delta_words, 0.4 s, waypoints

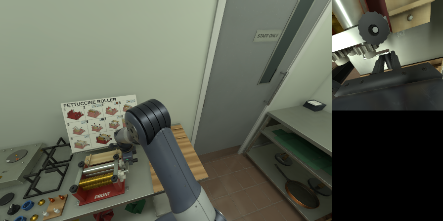R -211 673 401, 0 100 0, -26 0 97, 21. Base. Camera 749, 0 59 81, 100 0 0

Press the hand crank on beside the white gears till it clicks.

R left 3 near 1 tipaway 0 close 10 B500500500
